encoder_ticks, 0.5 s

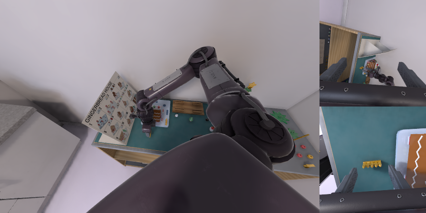R joints 90 41 -122 108 -59 -10 -72, 398 -181 68, 0 0 -100, 73 -68 0, 66. L joints 105 146 -86 122 -72 47 138, 262 440 364, 66 -56 -50, 45 -23 86, 110. Torso joints 861. Base. Head -38 52. Camera 113 -44 715, 48 -38 -79, -61 -79 0
3066,2517,662,3280,1373,1932,1224,66,3244,3707,1064,3439,1229,2588,3614,110,861,0,0,2048,1617,2640

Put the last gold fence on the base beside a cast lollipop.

3052,2511,657,3272,1387,1921,1215,66,3244,3707,1064,3438,1229,2588,3614,110,861,0,0,2048,1617,2640
